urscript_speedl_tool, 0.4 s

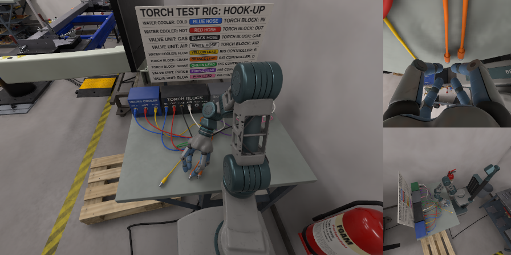R 1 633 319, -34 71 -61, 38 -50 -78, 33, tips 0 -26 157, 26 0 157, 0 26 157, -26 0 157. Base. Head -6 49. Camera 688, 0 75 66, 100 0 0

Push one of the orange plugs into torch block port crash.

speedl(in_tool([0.022, -0.034, 0.024, -0.01, -0.07, 0.03]), a=5)
rq_move(203)
set_thumb([0.000, 0.000, 0.000])
set_index([0.000, 0.000, 0.000])
set_middle([0.000, 0.000, 0.000])
set_ring([0.000, 0.000, 0.000])
set_base([0.000, 0.000, 0.000])
set_head([0.00, 0.00])
